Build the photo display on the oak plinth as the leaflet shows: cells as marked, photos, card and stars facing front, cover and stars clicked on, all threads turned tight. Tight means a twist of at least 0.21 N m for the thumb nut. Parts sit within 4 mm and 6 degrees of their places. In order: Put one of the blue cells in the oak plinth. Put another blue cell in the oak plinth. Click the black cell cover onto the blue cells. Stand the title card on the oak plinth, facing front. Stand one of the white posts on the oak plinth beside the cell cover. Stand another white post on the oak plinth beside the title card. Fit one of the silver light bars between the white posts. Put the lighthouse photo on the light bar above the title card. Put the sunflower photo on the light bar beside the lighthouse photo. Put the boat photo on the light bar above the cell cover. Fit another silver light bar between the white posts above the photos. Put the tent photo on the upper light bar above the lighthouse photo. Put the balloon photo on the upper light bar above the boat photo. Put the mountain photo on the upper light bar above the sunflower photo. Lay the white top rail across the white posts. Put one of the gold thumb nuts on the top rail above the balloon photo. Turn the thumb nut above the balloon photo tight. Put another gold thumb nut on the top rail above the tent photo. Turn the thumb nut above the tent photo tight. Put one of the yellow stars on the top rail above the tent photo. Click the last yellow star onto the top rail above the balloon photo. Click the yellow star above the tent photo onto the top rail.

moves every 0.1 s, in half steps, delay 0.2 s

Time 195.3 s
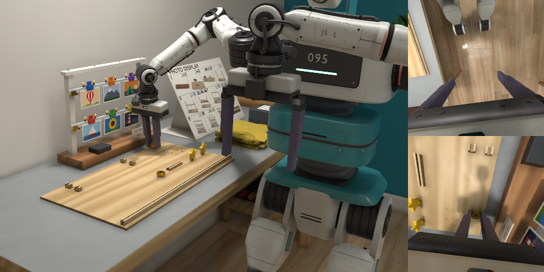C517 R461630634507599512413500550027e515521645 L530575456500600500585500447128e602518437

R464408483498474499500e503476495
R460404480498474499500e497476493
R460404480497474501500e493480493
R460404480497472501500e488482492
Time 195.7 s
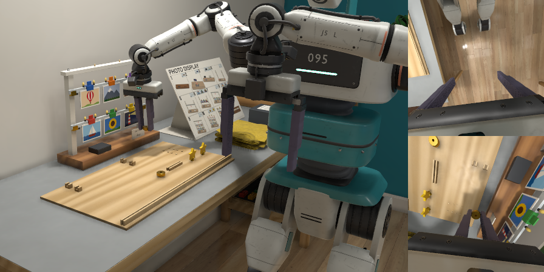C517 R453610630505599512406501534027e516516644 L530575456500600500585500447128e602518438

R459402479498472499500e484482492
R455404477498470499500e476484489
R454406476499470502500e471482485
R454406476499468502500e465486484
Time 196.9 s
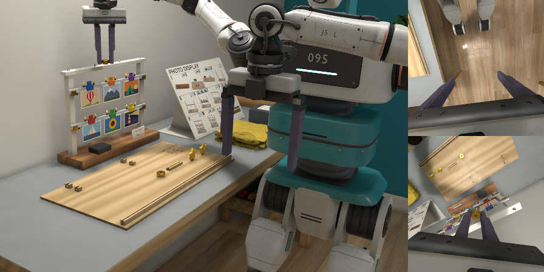C517 R423554615497599510407501463027e496504631 L530575456500600500585500447128e602518438

R433490467502454504500
R433492467502454504500
R435494468502458504500
R443498474502462504500
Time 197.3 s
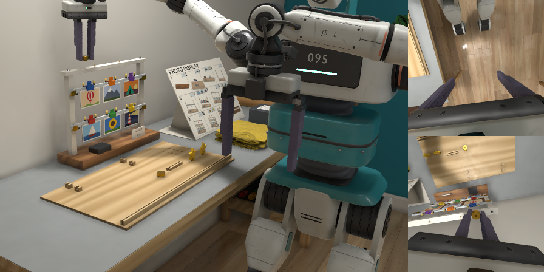C517 R406551606491599509428500431027e482503620 L530575456500600500585500447128e602518437

R454506479502470504500
R471510485502482504500
R487510494502492501500
R497506498
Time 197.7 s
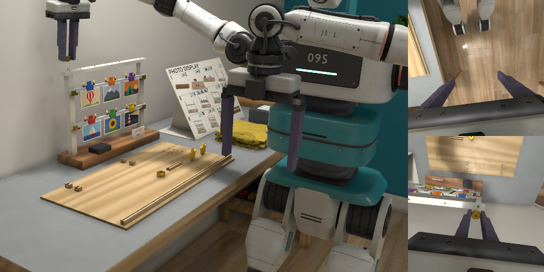C517 R397552602488599508444500417027e476505613 L530575456500600500585500447128e602518437

hold
hold
hold
R504500498
R508502496499500502500
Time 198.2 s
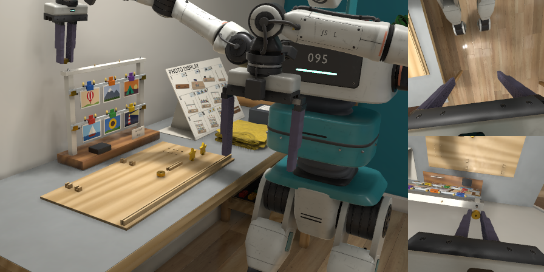C517 R396553601488599508446500416027e475505612 L530575456500600500585500447128e602518437

R512504493
R513506492
R512510493502500501500
R508514496
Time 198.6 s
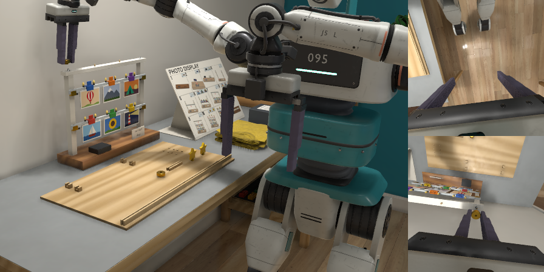C517 R398554600487599508446499416027e477506615 L530575456500600500585500447128e602518437

R504514498
R501512498
R500508500
R500506500
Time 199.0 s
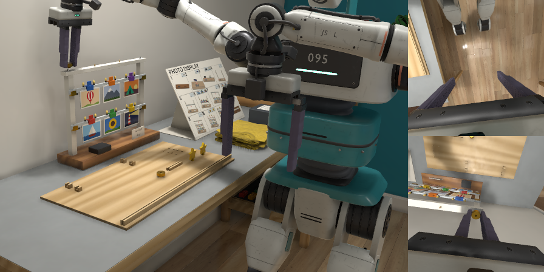C517 R399556599486599509446500416027e478506617 L530575456500600500585500447128e602518437

hold
hold
hold
R500500500500500500513
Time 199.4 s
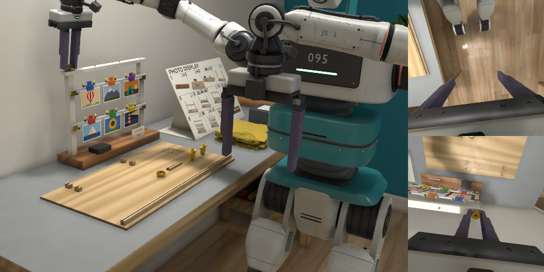C517 R399557599486599509446500416027e478507617 L530575456500600500585500447128e602518437

hold
hold
hold
hold
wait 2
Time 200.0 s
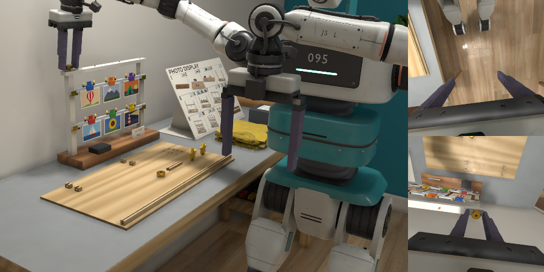C517 R399557599486599509446500416040e478507617 L530575456500600500585500447128e602518437

hold
R500492500498498499500
R501482498498496499508
R504476498498490496500
R504472498498480492500
R500476500496472488500
